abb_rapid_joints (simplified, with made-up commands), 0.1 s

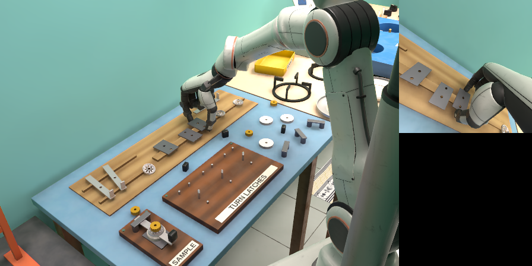R joints 3 19 103 24 32 -58, 698 45 27, 0 0 -100, 93 37 0, 36, tips 21 27 177, 21 105 178, 9 62 96, -14 57 86, -30 57 78. Torso joints 359. Base. Camera -288 490 736, 75 -34 -57, -44 -90 -4
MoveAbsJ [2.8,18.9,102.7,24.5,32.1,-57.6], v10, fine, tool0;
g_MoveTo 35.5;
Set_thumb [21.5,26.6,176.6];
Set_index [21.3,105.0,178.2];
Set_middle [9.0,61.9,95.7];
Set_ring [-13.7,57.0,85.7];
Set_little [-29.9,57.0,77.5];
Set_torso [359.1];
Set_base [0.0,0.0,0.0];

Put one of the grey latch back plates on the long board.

MoveAbsJ [3.5,19.1,102.6,25.0,32.5,-58.9], v40, fine, tool0;
g_MoveTo 20.7;
Set_thumb [22.2,36.1,174.6];
Set_index [22.4,94.8,176.8];
Set_middle [9.0,61.9,91.7];
Set_ring [-13.7,58.0,81.7];
Set_little [-29.7,57.7,75.4];
